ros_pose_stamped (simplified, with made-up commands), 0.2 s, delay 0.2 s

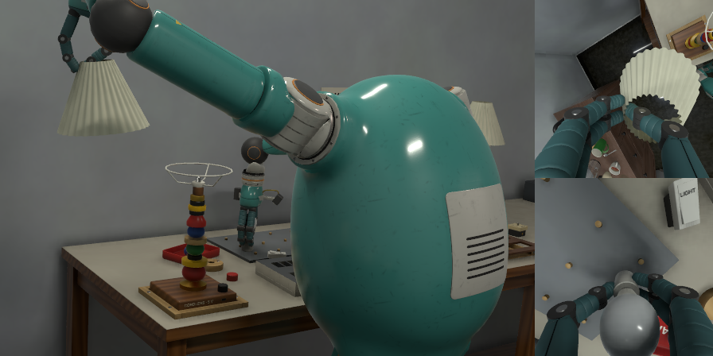R 561 -186 40, 1 1 -100, -57 82 0, 19, tips 0 -18 144, 12 18 145, -12 19 146. L 391 424 502, 13 17 -98, -61 -76 -22, 0, tips 0 8 145, 12 -6 147, -12 -6 147. Base. Camera -885 1181 601, 70 -69 -19, -69 -72 7
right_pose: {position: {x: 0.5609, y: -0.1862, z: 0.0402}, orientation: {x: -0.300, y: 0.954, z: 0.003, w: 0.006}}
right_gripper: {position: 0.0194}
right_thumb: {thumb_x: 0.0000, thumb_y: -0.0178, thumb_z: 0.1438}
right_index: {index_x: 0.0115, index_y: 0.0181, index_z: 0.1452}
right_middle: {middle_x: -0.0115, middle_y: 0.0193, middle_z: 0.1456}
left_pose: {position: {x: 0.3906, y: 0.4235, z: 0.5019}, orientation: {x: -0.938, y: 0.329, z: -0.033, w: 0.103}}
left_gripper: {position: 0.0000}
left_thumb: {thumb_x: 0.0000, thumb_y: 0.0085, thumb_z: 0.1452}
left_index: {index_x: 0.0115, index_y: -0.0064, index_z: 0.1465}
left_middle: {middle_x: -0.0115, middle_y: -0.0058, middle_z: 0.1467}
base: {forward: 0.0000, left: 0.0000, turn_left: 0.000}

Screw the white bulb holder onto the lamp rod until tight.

right_pose: {position: {x: 0.5590, y: -0.1826, z: 0.0885}, orientation: {x: -0.300, y: 0.954, z: 0.003, w: 0.007}}
right_gripper: {position: 0.0046}
right_thumb: {thumb_x: 0.0000, thumb_y: 0.0021, thumb_z: 0.1348}
right_index: {index_x: 0.0115, index_y: 0.0016, index_z: 0.1391}
right_middle: {middle_x: -0.0115, middle_y: 0.0016, middle_z: 0.1392}
left_pose: {position: {x: 0.3905, y: 0.4237, z: 0.5022}, orientation: {x: -0.938, y: 0.329, z: -0.033, w: 0.103}}
left_thumb: {thumb_x: 0.0000, thumb_y: 0.0011, thumb_z: 0.1421}
left_index: {index_x: 0.0115, index_y: -0.0016, index_z: 0.1443}
left_middle: {middle_x: -0.0115, middle_y: -0.0001, middle_z: 0.1441}
base: {forward: -0.0001, left: 0.0000, turn_left: 0.000}
